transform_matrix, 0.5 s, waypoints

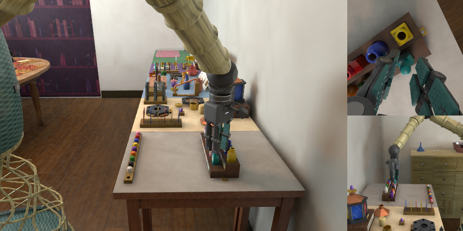R 786 -284 93, 0 -1 -100, -92 -38 1, 29. Camera 430 -912 494, 29 87 -39, 95 -32 0
matrix: 0.384 -0.923 -0.002 0.786 -0.923 -0.384 -0.009 -0.284 0.007 0.005 -1.000 0.093; gripper: 0.029

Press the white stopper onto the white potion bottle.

matrix: 0.384 -0.923 -0.005 0.783 -0.923 -0.384 -0.005 -0.284 0.003 0.006 -1.000 0.115; gripper: 0.028
